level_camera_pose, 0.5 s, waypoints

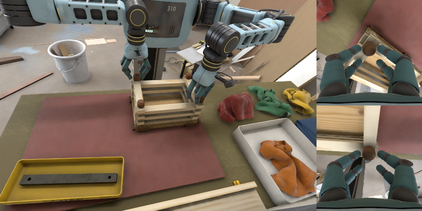R -46 391 498, -1 100 -1, -96 -1 -27, 33, tips 19 -25 131, 19 25 131, -19 24 131, -19 -24 131. L 197 391 398, 1 100 0, -68 1 -73, 33, tips 19 24 131, 19 -25 131, -19 -24 131, -19 25 131. Base. Camera 551, 9 76 65, 99 -12 0
R488598375499600499404499473033t500500500i500500500m500500500r500500500 L549598350501600500432501427033t500500500i500500500m500500500r500500500 B500500500

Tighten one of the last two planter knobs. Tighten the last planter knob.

R485598370500600500496500400033m500499500 L549598344501600500547500412033m500500499r500500499
